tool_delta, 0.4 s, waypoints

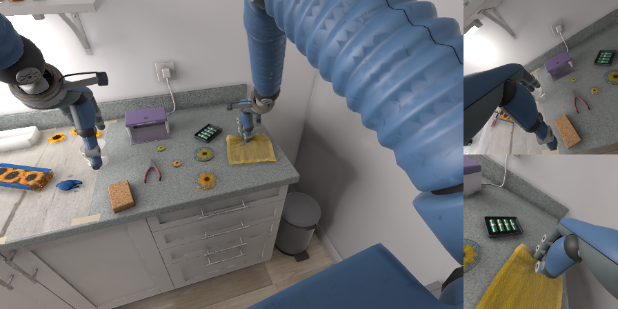R 64 597 816, 0 100 1, -12 -1 99, 7, tips 26 57 198, 41 89 200, 11 89 200, -18 65 106. L -388 411 531, 0 100 0, 39 0 -92, 154, tips 26 17 196, 37 -167 198, 7 -168 200, -22 -169 194. Camera 624, 0 66 75, 100 0 0

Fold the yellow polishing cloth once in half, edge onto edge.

R498494502500500500493t500509500i500491500m500492500r500500500 L500500500500500500500
